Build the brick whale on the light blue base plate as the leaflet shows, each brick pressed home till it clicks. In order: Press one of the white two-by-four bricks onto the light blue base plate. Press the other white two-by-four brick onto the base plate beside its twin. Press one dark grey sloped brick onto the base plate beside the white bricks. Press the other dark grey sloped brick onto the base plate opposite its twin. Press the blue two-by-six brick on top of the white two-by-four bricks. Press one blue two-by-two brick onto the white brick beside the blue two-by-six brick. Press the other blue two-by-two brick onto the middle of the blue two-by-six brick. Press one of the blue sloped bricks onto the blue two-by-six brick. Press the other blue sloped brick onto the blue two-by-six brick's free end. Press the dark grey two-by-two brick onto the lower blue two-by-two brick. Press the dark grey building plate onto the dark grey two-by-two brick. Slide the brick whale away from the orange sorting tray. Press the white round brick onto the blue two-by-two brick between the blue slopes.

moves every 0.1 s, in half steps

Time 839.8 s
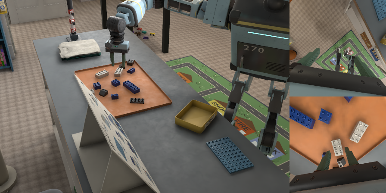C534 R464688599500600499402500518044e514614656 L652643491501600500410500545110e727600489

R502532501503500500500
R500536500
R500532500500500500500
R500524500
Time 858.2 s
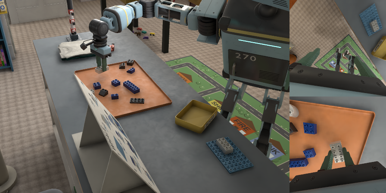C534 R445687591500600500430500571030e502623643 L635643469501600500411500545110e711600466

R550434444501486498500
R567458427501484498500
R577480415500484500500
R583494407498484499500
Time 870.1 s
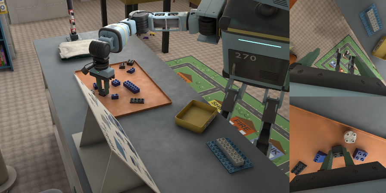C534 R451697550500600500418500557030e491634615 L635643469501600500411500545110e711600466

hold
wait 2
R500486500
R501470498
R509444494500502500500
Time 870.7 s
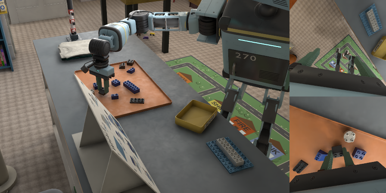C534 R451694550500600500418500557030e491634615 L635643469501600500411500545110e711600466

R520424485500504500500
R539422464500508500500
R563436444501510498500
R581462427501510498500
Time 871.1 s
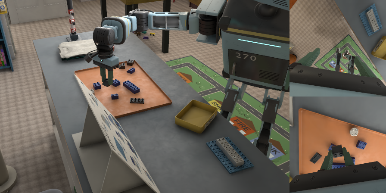C534 R459678542500600500421500561030e490632612 L635643469501600500411500545110e711600466

R590484418500510500500
R595498414500512500500e495508441
R596500413500514500500e496506432
R596500413501514498500e499508427
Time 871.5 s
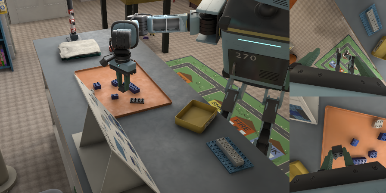C534 R479676524499600500427499568030e489634600 L635643469501600500411500545110e711600466

R595500414499514497500
R595500414498516499500
R596500413500516500500
R596500413500516500500
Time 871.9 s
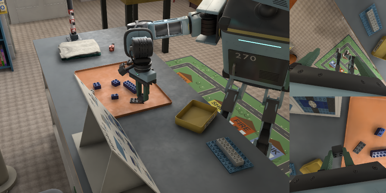C534 R499676506500600500435500576030e491637581 L635643469501600500411500545110e711600466

R596500413500516500500e529502401
R595500414498516499500
R593500413498516499500
R596500413500514500500
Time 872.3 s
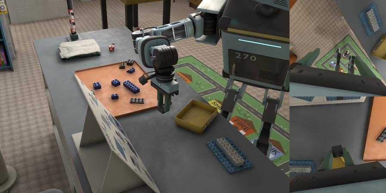C534 R520676487500600500444500583030e499637560 L635643469501600500411500545110e711600466

R596500413500514500500
R595500414500514500500e568492408
R595500414498514499500e574490413
R596500413498514499500e585488415
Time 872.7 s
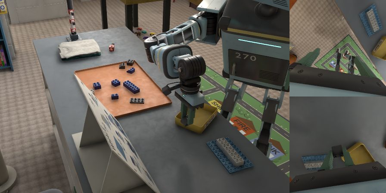C534 R540676469500600501453500588030e513636539 L635643469501600500411500545110e711600466

R596502413500512500500e597488418
R596506413499510502500e608486423
R592516418497510501500e611486433
R570540436497510501500
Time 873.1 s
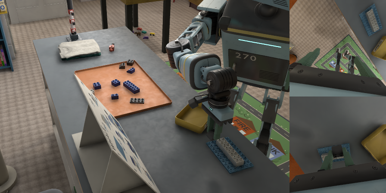C534 R561678450500600501461499592030e536633523 L635643469501600500411500545110e711600466

R544558457498508499500
R521560476
R507550490500502500500
R501538498
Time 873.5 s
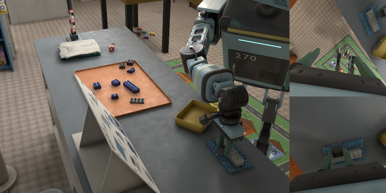C534 R567689444500600500465500594030e547637519 L635643469501600500411500545110e711600466

R500530500
hold
R500506500
R500500500
hold
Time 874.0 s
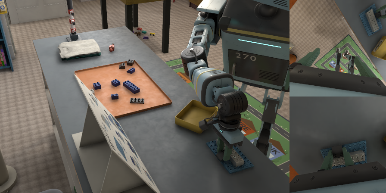C534 R567693444500600500465500594030e547640519 L635643469501600500411500545110e711600466

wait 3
R507502505
R513506509500498500500
R510508507
R505506503
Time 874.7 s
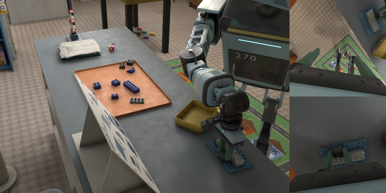C534 R569694445500600500464500593030e547641519 L635643469501600500411500545110e711600466

R502506501
R500508500
R500514500
R500522500
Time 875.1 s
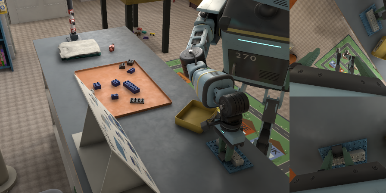C534 R569695446500600500464500593030e547641519 L635643469501600500411500545110e711600466

R500530500
R500532500
R500532500
R500530500
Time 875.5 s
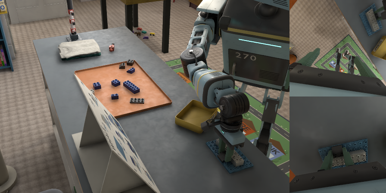C534 R569696446500600500464500593030e547642519 L635643470500600500411500545110e711600466

R500518500
R500508500
R500506500
hold
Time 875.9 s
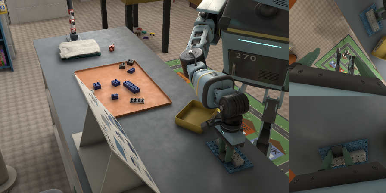C534 R569696445500600500464500593030e547642519 L635643469501600500411500545110e711600466

hold
R500504500500500500513
hold
hold
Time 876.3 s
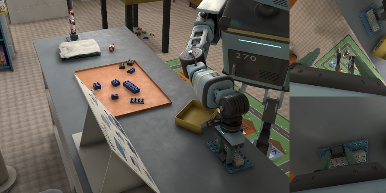C534 R569696445500600500464500593043e547642520 L635643469501600500411500545110e711600466

hold
R502494501
R502480501
R495456507
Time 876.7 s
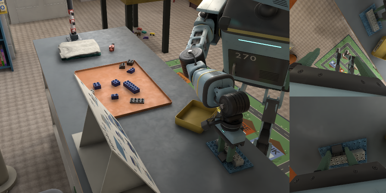C534 R569694446500600500464500593043e546641520 L635643469501600500411500545110e711600466

R490432515500502500500e471464504
R478422536500504500500
R464426560500504500500
R447448585501504498500
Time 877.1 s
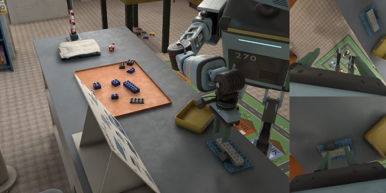C534 R563678455500600499466501594043e535636524 L635643469500600500411500545110e711600466

R438474601501506498500
R433494612502506501500e390496583
R432500614502506501500e398492593
R434500615503506499500e409498598
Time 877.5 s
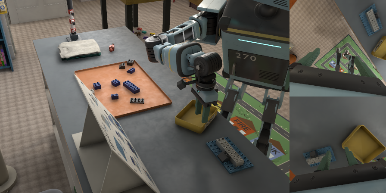C534 R549676478500600499471501596043e512636541 L635643469500600500411500545110e711600466

R435502613501506498500
R432504614503508499500
R432502614503508499500
R432502614503508499500
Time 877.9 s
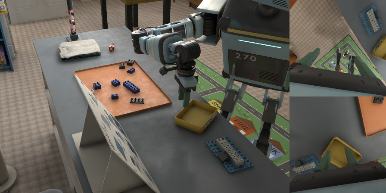C534 R535676502500600499476501597043e497637564 L635643469500600500411500545110e711600466

R433502612501506498500
R432502614500508500500e467486637
R434502615502508501500
R435500613502508501500
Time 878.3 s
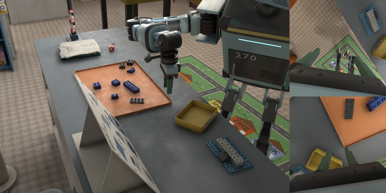C534 R521676526500600499481501598043e490635592 L635643469501600500411500545110e711600466

R433502612503508499500
R433500612501508498500
R433500612500506500500
R434500610500506500500
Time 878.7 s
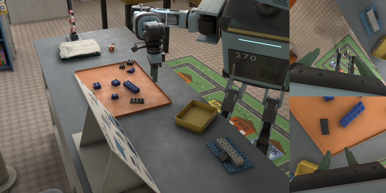C534 R507676550500600499486501599043e493629623 L635643469501600500411500545110e711600466

R434500610502508501500
R433500612502508501500e563462613
R433500612500506500500
R433500612500506500500
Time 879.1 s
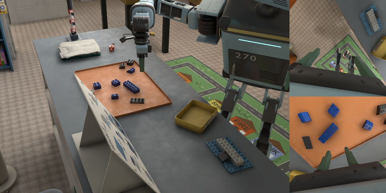C534 R493676574500600499491501600043e506620648 L635643469501600500411500545110e711600466

R434500610502508501500
R434500610502506501500e563482560
R434500610500506500500
R434504610
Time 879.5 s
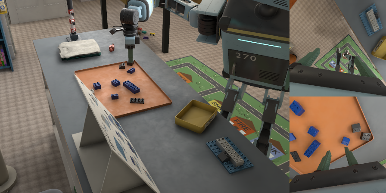C534 R479676598500600499496501600043e520615661 L635643469501600500411500545110e711600466

R434510610500504500500
R444522593502504501500e523498516
R462540563502504501500e510510510
R478548536
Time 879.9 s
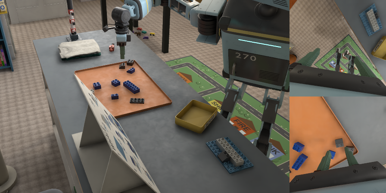C534 R469683616500600500499500600043e526615666 L635643469500600500411500545110e711600466

R490540515
R498524503
R501510498
hold
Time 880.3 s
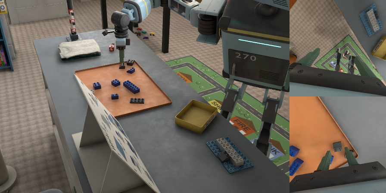C534 R468687617500600500499500600043e526616666 L635643469501600500411500545110e711600466

hold
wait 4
R500508500
R500518500
R500530500
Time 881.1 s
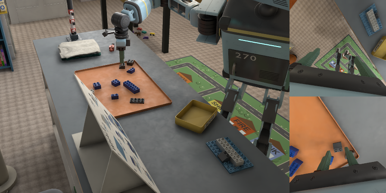C534 R468689617500600500499500600043e525616665 L635643469501600500411500545110e711600466

R501534498500502500500
R501530498
R500522500
R499514502
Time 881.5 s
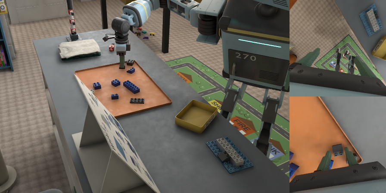C534 R468695616500600500499500600043e524616664 L635643469501600500411500545110e711600466

R500508500
hold
hold
R498500499500500500460
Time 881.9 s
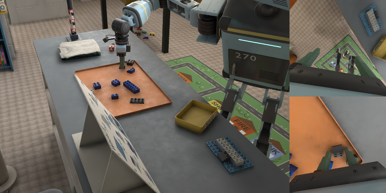C534 R468696616500600500499500600043e524616664 L635643469501600500411500545110e711600466

R498500499500500500460
R500500500500500500460
R500500500500500500469
hold
hold
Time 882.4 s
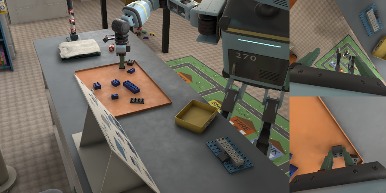C534 R468696616500600500499500600030e523616664 L635643469501600500411500545110e711600466

R500486500
R503468499500498500500e510500507
R507442493500490500500e513498509
R516424480500478500500e513494509
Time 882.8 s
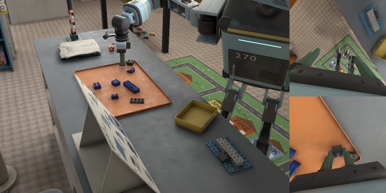C534 R469690616500600500497500600030e525616665 L635643469501600500411500545110e711600466

R533424455500460500500
R550438430500446500500
R565464409501440498500
R573488397501438498500e464508475
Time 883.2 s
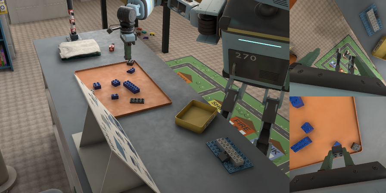C534 R478676602500600500462500592030e524614664 L635643469501600500411500545110e711600466

R577500395500434500500e455516467
R575502394500432500500e444522457
R575502394500430500500e434524441
R575502394498428499500e430530425
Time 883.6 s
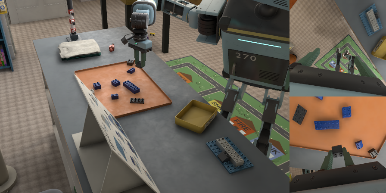C534 R495676579499600500422499562030e512619654 L635643469501600500411500545110e711600466

R577502395498428499500
R576502392500430500500
R576502392500436500500
R575502394500442500500
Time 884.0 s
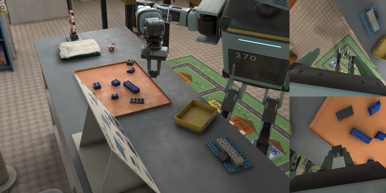C534 R511677556500600500401500516030e496626632 L635643469501600500411500545110e711600466

R577502395500448500500
R577500395500454500500
R575500394498458499500e487530346
R576500392498460499500e500522350
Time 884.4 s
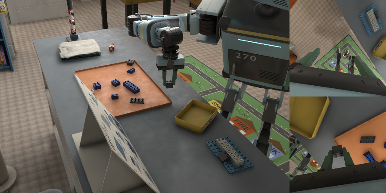C534 R527677534500600500402500480030e489635600 L635643469501600500411501545110e711600466

R576498392500456500500e514520352
R577498395500450500500e528514357
R577500395500442500500e539510365
R578498393498434499500e546488376
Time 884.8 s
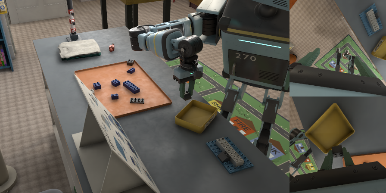C534 R543677511500600501416500446030e495638568 L635643469501600500411501545110e711600466

R578498393498430499500e554476385
R575498394498428499500e564480391
R575498394498426499500
R575498394497426501500
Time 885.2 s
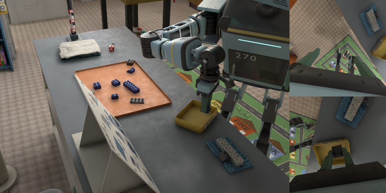C534 R560676488500600501455501411030e509634544 L635643469501600500411500545110e711600466

R576498392497426501500
R576500392498430499500
R576504392498436499500
R572514399498444499500e608484438
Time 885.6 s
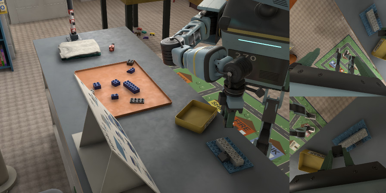C534 R576677465500600501505501400030e530632526 L635643469501600500411501545110e711600466

R555538419497452501500e595500453
R537558443496458499500e567520473
R519562469497472498500
R505552486498488499500
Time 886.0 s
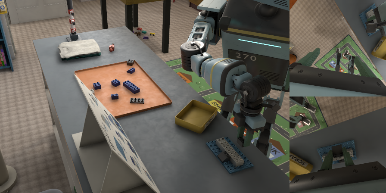C534 R586686452500600500535500406030e546634519 L635643469501600500411500545110e711600466

R498540496
R498530499
R500518500
hold
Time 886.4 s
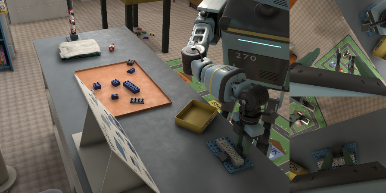C534 R585693452500600500536500407030e547638519 L635643469501600500411500545110e711600466

hold
hold
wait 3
R491502496
R481504492
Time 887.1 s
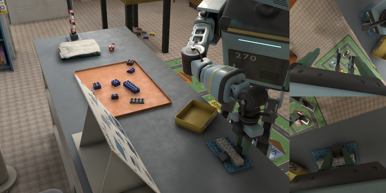C534 R584693451500600500536500407030e547638519 L635643469501600500411500545110e711600466

R485506494
R495506497
R500506500
R500508500
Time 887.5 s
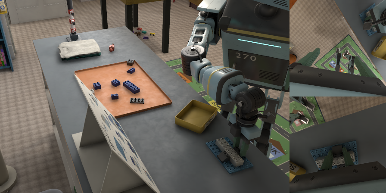C534 R583695451500600500536500407030e547639519 L635643469501600500411500545110e711600466

R500514500
R500520500
R500528500
R500532500
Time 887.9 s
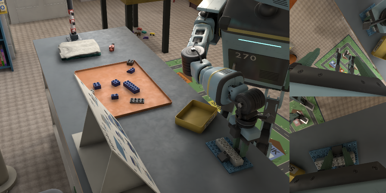C534 R583696451500600500536500407030e547639519 L635643469501600500411500545110e711600466

R500530500
R500528500
R500518500
R500506500
R500504500
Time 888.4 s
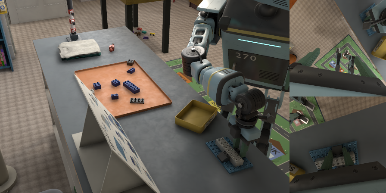C534 R583696451500600500536500407030e547639519 L635643469501600500411500545110e711600466

hold
hold
R500504500500500500513
hold
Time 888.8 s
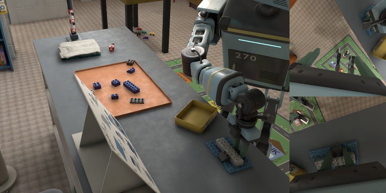C534 R583696451500600500536500407038e547640519 L635643469501600500411500545110e711600466

hold
hold
R500492500
R500480500
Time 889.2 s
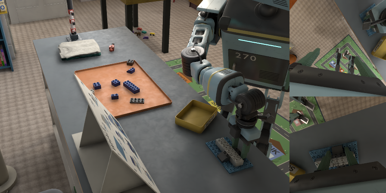C534 R583695451500600500536500407043e547640519 L635643469501600500411500545110e711600466

R495458504500504500500
R489436512500508500500e474462506
R476424527500514500500
R457426548500520500500
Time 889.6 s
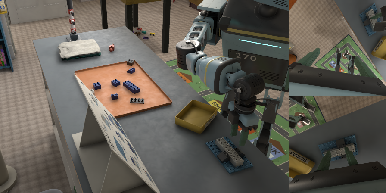C534 R579682455500600500528500404043e541633520 L635643469501600500411500545110e711600466

R439446568501524498500
R425470582501524498500
R416490591501526498500e396504572
R416500595502530501500
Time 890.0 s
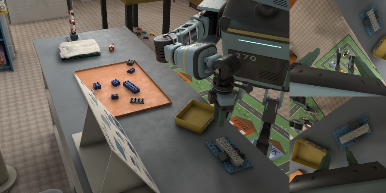C534 R563676472500600499510499400043e521632532 L635643469501600500411500545110e711600466

R415502597502532501500
R416502595503532499500
R414502594501532498500
R416502595501534498500e432498606
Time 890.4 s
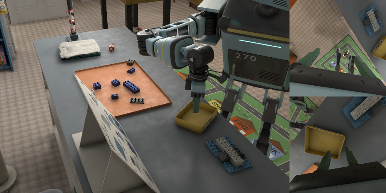C534 R545676493500600499486499401043e503634552 L635643469500600500411500545110e711600466

R415502597502534501500
R416502595502534501500
R417502593503536499500
R417502593501536498500
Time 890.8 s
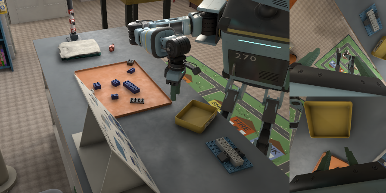C534 R527676513500600500461500408043e492633577 L635643469500600500411500545110e711600466

R417500593500534500500
R417500593502532501500e490484624
R417500593503532499500
R415500592500530500500
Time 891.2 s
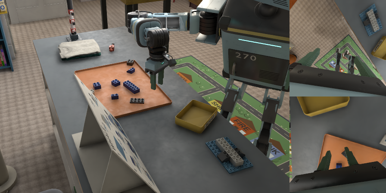C534 R510676533500600500440500420043e489631604 L635643469501600500411500545110e711600466

R417502593500528500500
R417500593502526501500
R419504590502524501500
R420510588500522500500
